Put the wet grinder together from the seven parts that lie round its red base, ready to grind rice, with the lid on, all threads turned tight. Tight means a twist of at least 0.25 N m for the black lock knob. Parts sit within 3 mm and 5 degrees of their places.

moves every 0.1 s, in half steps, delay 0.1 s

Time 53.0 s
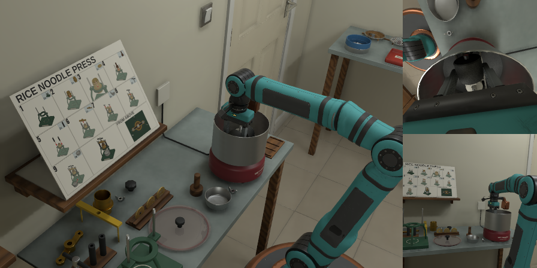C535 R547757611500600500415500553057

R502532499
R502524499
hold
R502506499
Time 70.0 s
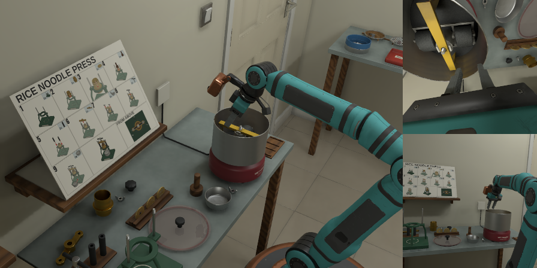C535 R538738610463592516462501408036

R370546460492468501528
R379568463492468500500
R387584466490468501500
R397596470490468502500
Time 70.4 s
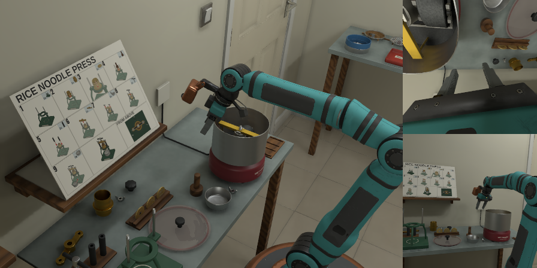C535 R517743604462592507478498402064

R404604472490470502500
R410610476490468503500
R414614480493466507500
R417612480494462510500
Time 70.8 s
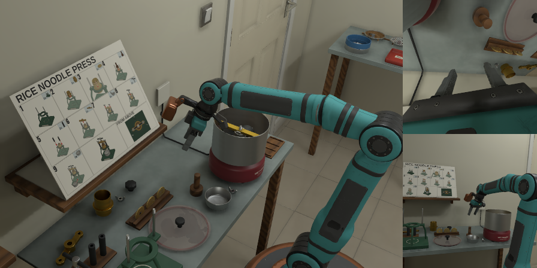C535 R501759600462592496495493400064

R418604478496458512500
R420586470501454514500
R418566460506454515500
R411540453509454516500
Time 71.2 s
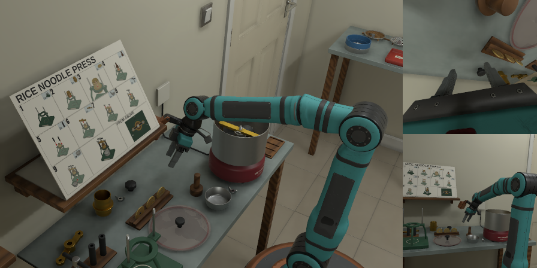C535 R487776597459590485518491402064

R403522453511456515500
R396508458506460513500
R395504466503468510500
R416510473501480507500
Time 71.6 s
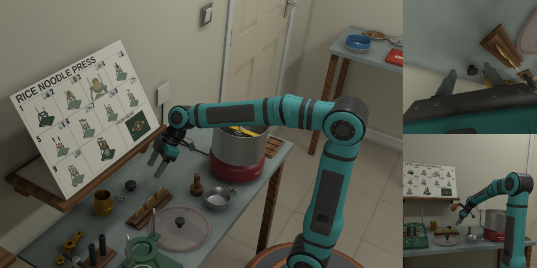C535 R472782590457588479541499409064

R440518481500488504500
R468516487
hold
hold
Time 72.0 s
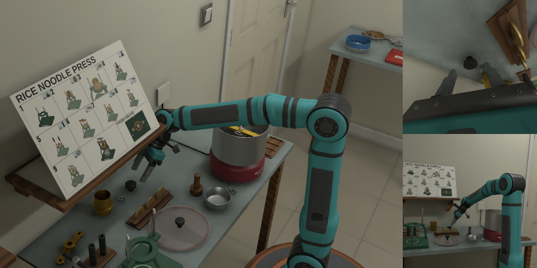C535 R461784586457587475550500413064

hold
hold
R494512494
R485526489
R479542485
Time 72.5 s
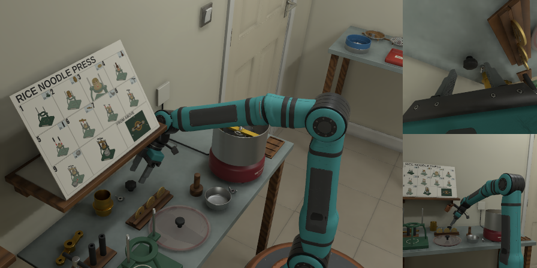C535 R460785586457587475550500413064

R475550483
R479544485
R483534490
hold
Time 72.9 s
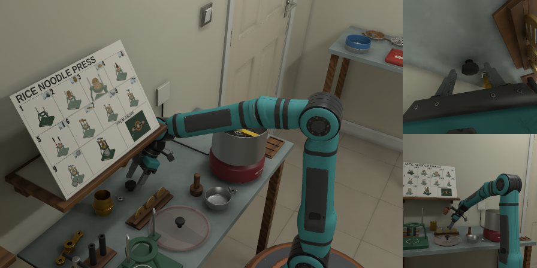C535 R456792583457587475550500413064

R497508498
hold
hold
R503498499500500500460
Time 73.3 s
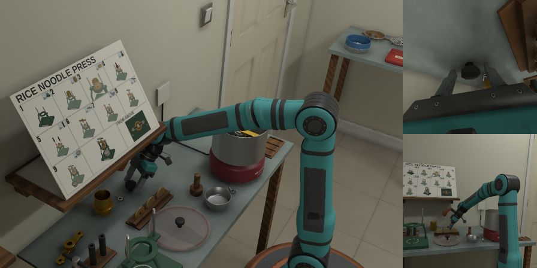C535 R455795583457587475550500413064

R503498499500500500460
R503498499500500500460
R501498498499500502460
hold
